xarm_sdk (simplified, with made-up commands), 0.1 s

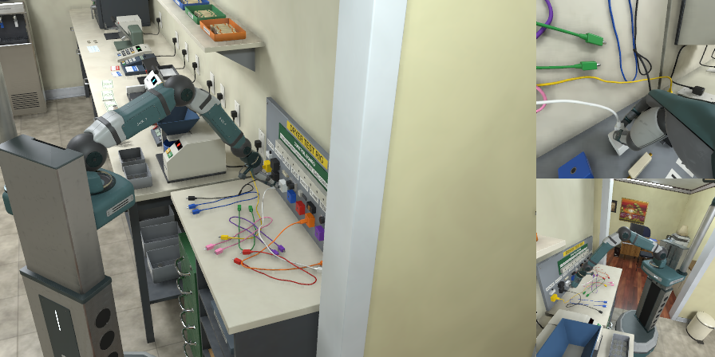R 689 -279 906, 30 -75 -58, 54 64 -55, 0, tips 17 37 124, 17 59 125, 7 45 63. Base. Camera -946 -1194 2007, 75 44 -50, 50 -86 0
arm.set_servo_cartesian([688.7, -278.8, 906.0, -136.9, 36.8, 169.1])
arm.set_gripper_position(2)
arm.move_thumb(17.4, 36.8, 123.8)
arm.move_index(16.6, 59.0, 124.9)
arm.move_middle(6.8, 45.0, 62.8)
base.move(0.0, 0.0, 0.0)

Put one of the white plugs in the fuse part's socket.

arm.set_servo_cartesian([695.9, -285.5, 906.9, -136.2, 36.0, 170.5])
arm.set_gripper_position(0)
arm.move_thumb(19.0, 64.3, 110.9)
arm.move_index(20.8, 32.0, 111.9)
arm.move_middle(6.8, 45.0, 63.0)
base.move(0.2, 0.0, 0.0)
